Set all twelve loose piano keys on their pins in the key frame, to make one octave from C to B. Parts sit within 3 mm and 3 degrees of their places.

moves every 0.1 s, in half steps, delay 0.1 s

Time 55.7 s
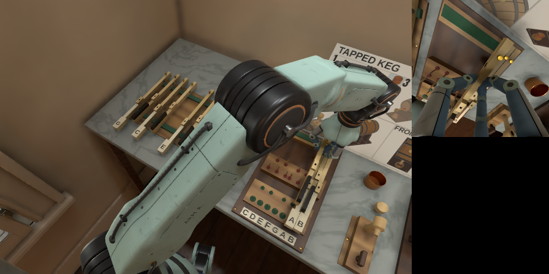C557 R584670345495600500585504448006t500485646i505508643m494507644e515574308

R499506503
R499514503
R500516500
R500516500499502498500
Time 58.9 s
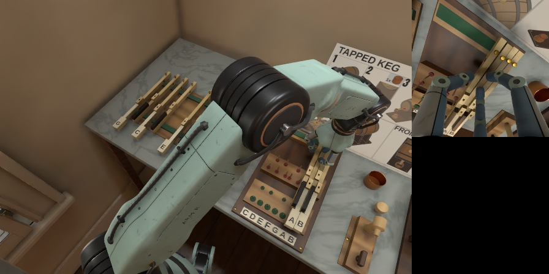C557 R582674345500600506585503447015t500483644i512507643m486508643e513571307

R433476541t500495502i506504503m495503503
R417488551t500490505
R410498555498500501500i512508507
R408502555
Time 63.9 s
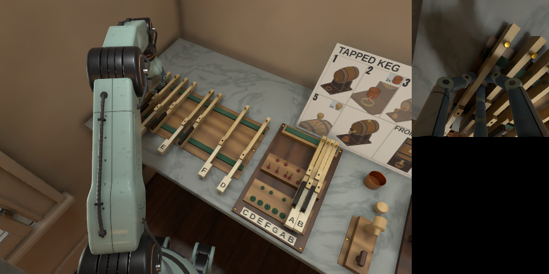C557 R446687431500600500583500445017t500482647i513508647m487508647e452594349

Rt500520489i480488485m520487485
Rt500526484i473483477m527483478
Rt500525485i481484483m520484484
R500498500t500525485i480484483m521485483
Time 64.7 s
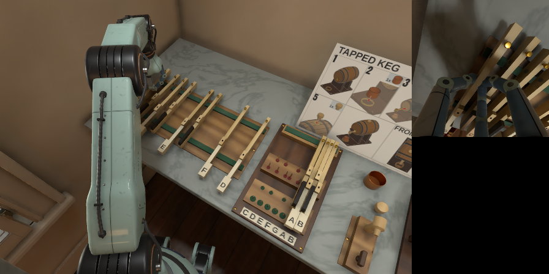C557 R446682431500600500583500445006t500485645i505507643m494507643e452591348

R500460500
R500472500
R500486500i480484482
hold
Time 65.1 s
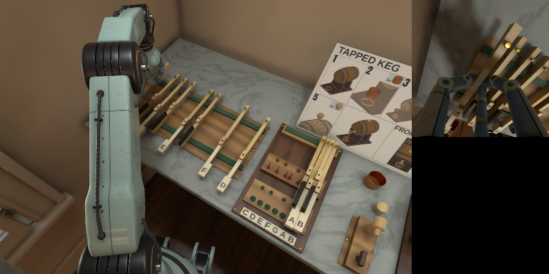C557 R446676431500600501583500445006t500485645i505507643m494507643e452589347

hold
R503484497
R510468493
R535464477
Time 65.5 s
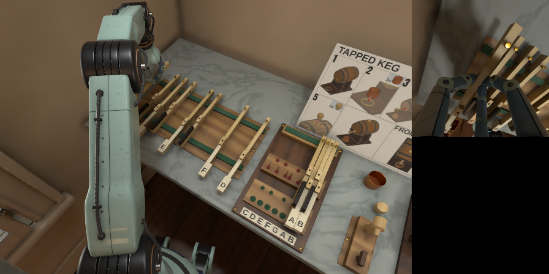C557 R446673431500600500583500445006t500485645i505507643m494507643e452588347

R563472460498500501500
R582482447
R592494440499500503500
R592498438
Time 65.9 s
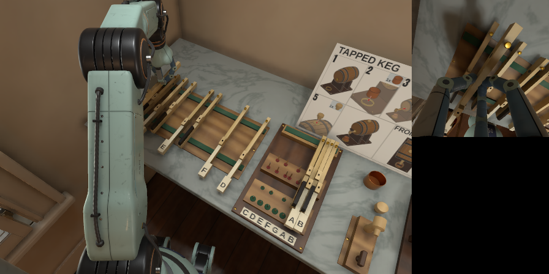C557 R463668420499600500583501445006t500485645i505507643m495507643e460575338

R594500438
R596500437
R596500439498500501500
R594500440
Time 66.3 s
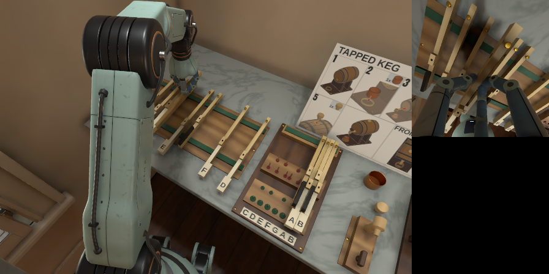C557 R483668406498600500583501445006t500485645i505507643m495507643e469566330

R594500440498500501500
R591498441
R592500438498500501500
R592500438
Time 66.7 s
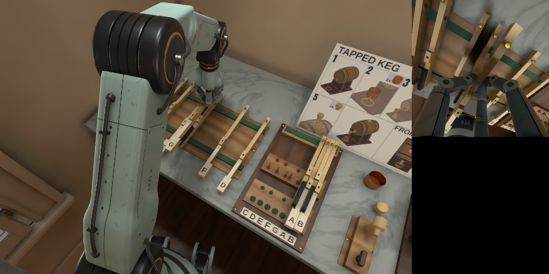C557 R504668392498600500583502445006t500485645i505507643m495507643e476562323

R592500440
R594500440500500500500
R594500440
R594500440498500501500
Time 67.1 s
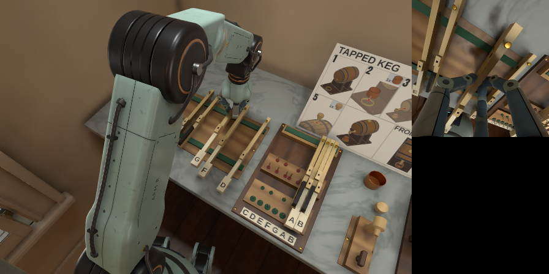C557 R524668379497600500583503445006t500485645i505507643m495507643e484560317

R594500440
R594500440498500501500
R592500440
R594500438498500501500
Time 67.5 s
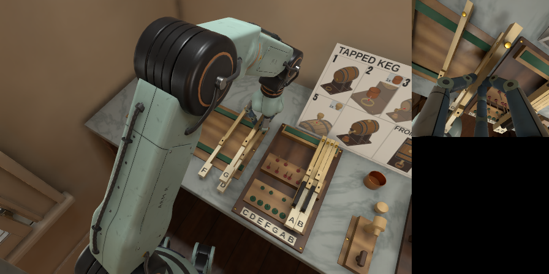C557 R544668365496600499583503445006t500485645i505507643m495507643e493561314

R594500438
R595500441500500500500
R593502442
R589504443
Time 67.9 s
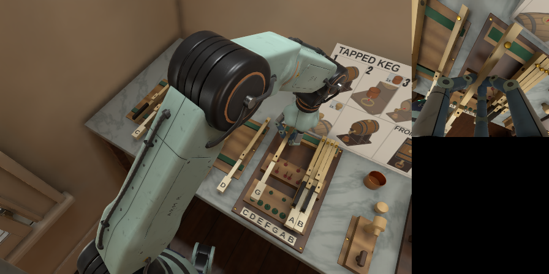C557 R565668352495600499583504445006t500485645i505507643m495507643e503565310

R580508448
R557512461
R537510476
R515504489
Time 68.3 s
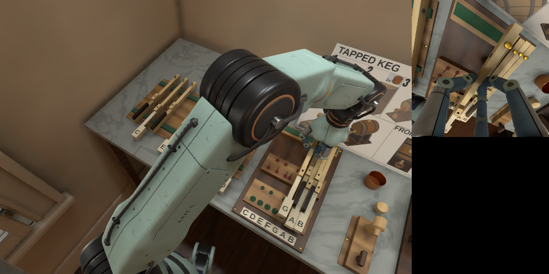C557 R578670343495600499583504445006t500485645i505507643m495507643e511569308

hold
R500500500
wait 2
R499502503
R497506503498502501500
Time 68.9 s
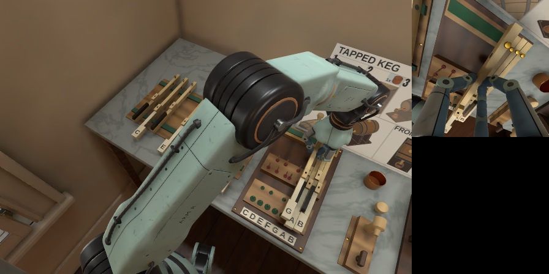C557 R578671343496600499583503445006t500485645i505507643m495507643e511570308

R499508503
R500508500
R500512500
R500514500
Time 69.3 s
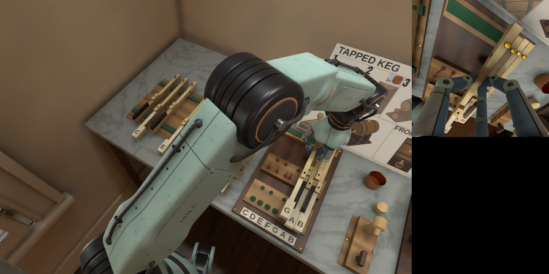C557 R578673343495600498583503444006t500485645i505507643m495507643e512571308

R500514500504500499500
R499512498506500498500
R499512496507500496500
R499510498506500494500
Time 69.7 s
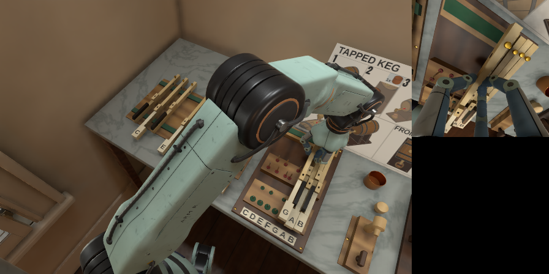C557 R578675343496600500583503444006t500485645i505507643m495507643e512571308

R498508501507500496500
R500508500
R499506498502500499500
hold
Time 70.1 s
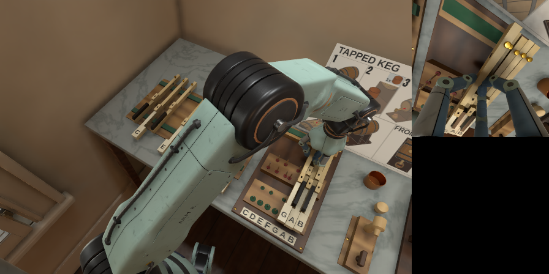C557 R578677343499600505583503444006t500485645i505507643m495507643e511570307

hold
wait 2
Rt500512494i489491492m511492492
Rt500499500i499500500m501500500
Rt500498500i502501500m498501500
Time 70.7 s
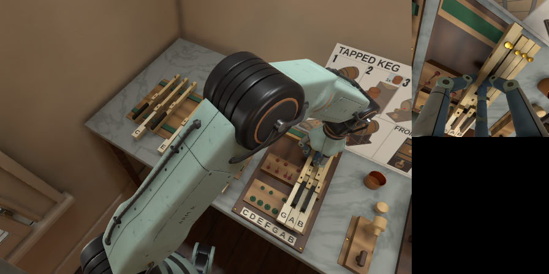C557 R578678343499600505583503444006t500484646i505507643m494507643e511569307

Rt500496500i504502500m497502500
Rt500495500i508503501m493503501
Rt500494500i510503502m491503502
Rt500497501i509503503m490502503
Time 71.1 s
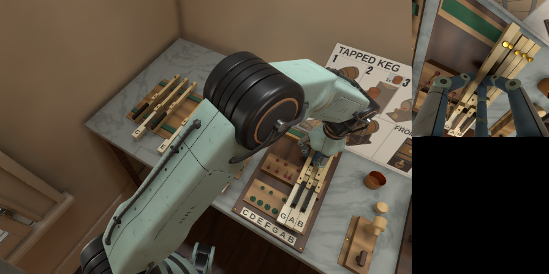C557 R578678343499600505583503444014t500480646i509509643m491509643e511569307

Ri507502502
Rm494501502
Ri504500501m494502502
Ri503500501m494502502
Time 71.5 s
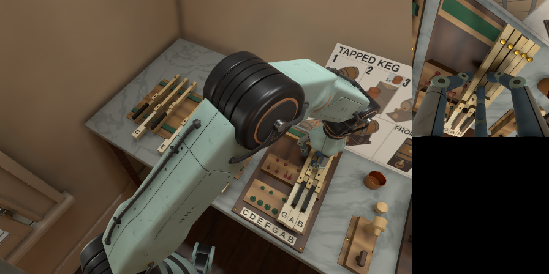C557 R578677343499600505583503444028t500477647i519512646m483511645e511569307

Rm494502502
Rm494502502
R500494500t500503499i498499499m500499500
R500482500t500507497i493496497m506497498
R488470510t500510496i488493495m513493495
R466466527t500510496i488493494m513493494
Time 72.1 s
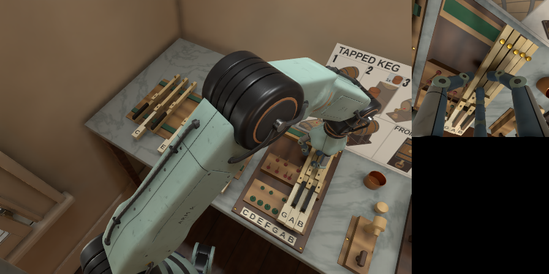C557 R578675343499600505583503444022t500481645i517509645m483510645e510568307

R442474543t500495502i504502502m496502502
R425488555498498501500i508505504
R418498561
R417502563497500499500t500497501
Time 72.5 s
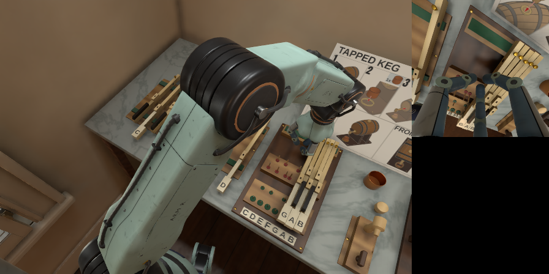C557 R567670351499600504583503445018t500481645i514508644m486508645e503564309

R416502561
R418502561498500501500
R418502561
R419502563498500501500
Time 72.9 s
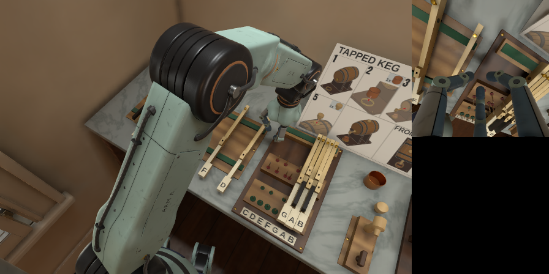C557 R547671367500600502583501444027t500478646i518511646m482510646e492562315

R419500563
R417502563
R418502561498498501500
R418502561
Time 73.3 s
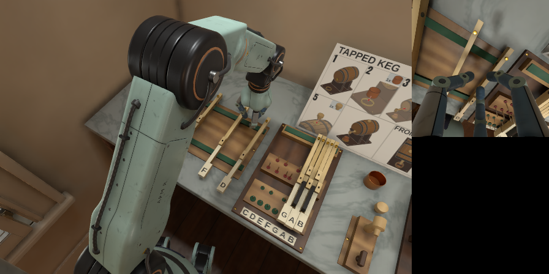C557 R529671380500600501583500445027t500478646i518511646m482511646e485563320

R418504561
R416510561
R422518558500500500500
R430522553
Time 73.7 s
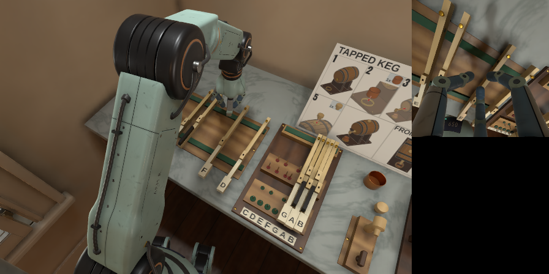C557 R514672392500600500584500445027t500478646i518511646m482511646e480565325

R446522542
R465516528
R479508515
hold
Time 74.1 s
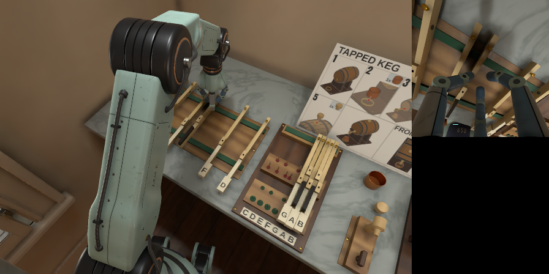C557 R501677402500600500584500445027t500478646i518511646m482511646e476570331

hold
R502500499
hold
hold
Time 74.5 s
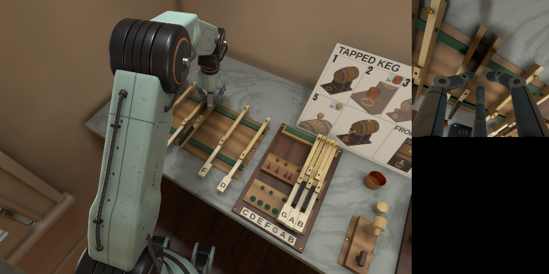C557 R501677402500600500584500445027t500478646i518511646m482511646e476570331

R500510500
R502522499
R502534499498502501500
R502538499
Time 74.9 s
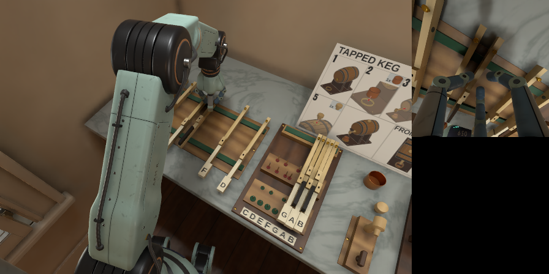C557 R501681402500600500583500445027t500478646i518511646m482511646e477572333

R502532499
R500524500
hold
R500504500
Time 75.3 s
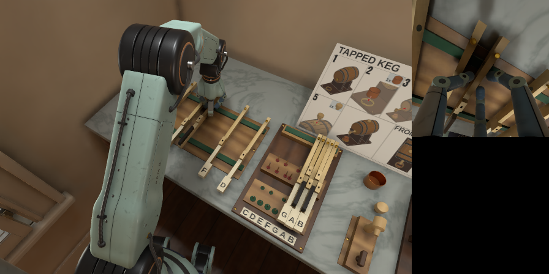C557 R501687402500600499583500444027t500478646i518511646m482511646e477574335

Rt500505500i496497500m504498500
Rt500502499i498499499m503499499
Rt500510496i488493494m513493494
Rt500504500i497498500m503498500
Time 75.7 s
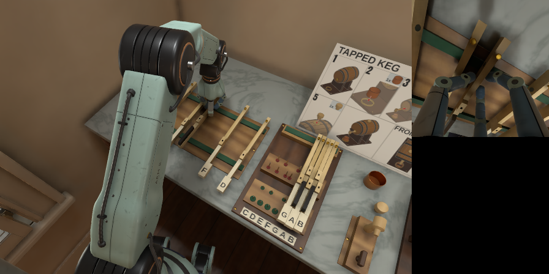C557 R501687402500600499583500444019t500482645i515509645m486509645e477574335

Rt500498501
Rm494502503
Rt500497500i499498501
Rt500504498i497497498m504497498
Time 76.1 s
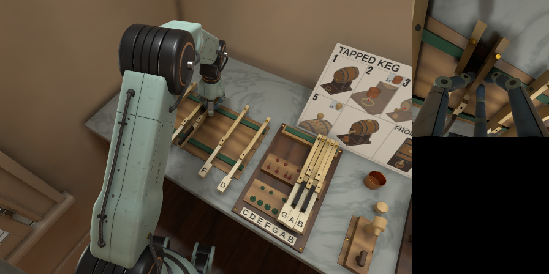C557 R501687402500600500583500444018t500480646i513508646m486509646e477574335

Rt500515494i485491491m517490491
Rt500523488i476486481m528484481
Rt500524486i475484479m526484480
Rt500524486i481484483m519485484
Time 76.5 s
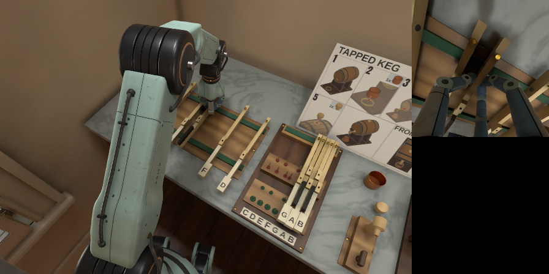C557 R501687402500600500583500444006t500484645i506506642m495506643e477574335

R500498500t500523487i479485483m520485483
R500488500
R500476500
R500462500m521485482
